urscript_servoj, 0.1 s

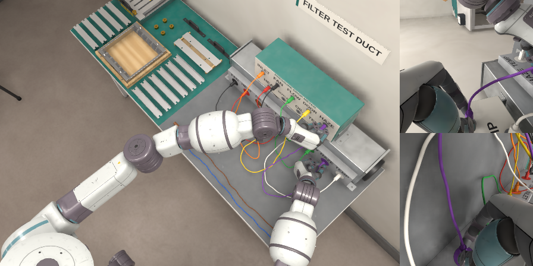R joints 125 37 -96 64 94 -31 -96, 1092 -247 53, 86 -21 -46, 2 92 -39, 0, tips 21 45 153, 26 73 155, 9 56 78. L joints 131 1 -76 39 89 -35 -79, 1116 -176 277, 87 -3 -49, 3 100 0, 0, tips 22 -45 153, 25 -72 155, 9 -55 78. Torso joints 268. Base. Camera 546 -370 1479, 18 37 -91, 75 -65 -12
servoj([2.1843, 0.6430, -1.6673, 1.1187, 1.6481, -0.5337, -1.6699]) # right
rq_move(255) # right
set_thumb([0.021, 0.045, 0.153]) # right
set_index([0.026, 0.073, 0.155]) # right
set_middle([0.009, 0.056, 0.078]) # right
servoj([2.2790, 0.0159, -1.3285, 0.6878, 1.5529, -0.6161, -1.3750]) # left
rq_move(255) # left
set_thumb([0.022, -0.045, 0.153]) # left
set_index([0.025, -0.072, 0.155]) # left
set_middle([0.009, -0.055, 0.078]) # left
set_torso([0.268])
set_base([0.000, 0.000, 0.0000])

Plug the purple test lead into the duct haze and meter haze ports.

servoj([2.1696, 0.6226, -1.6509, 1.0726, 1.6744, -0.5386, -1.7156]) # right
set_thumb([0.025, 0.077, 0.139]) # right
set_index([0.030, 0.041, 0.140]) # right
set_middle([0.009, 0.056, 0.079]) # right
servoj([2.2717, -0.0186, -1.3019, 0.6119, 1.5840, -0.6197, -1.4521]) # left
set_thumb([0.025, -0.076, 0.139]) # left
set_index([0.030, -0.041, 0.140]) # left
set_base([0.000, 0.000, 0.0002])
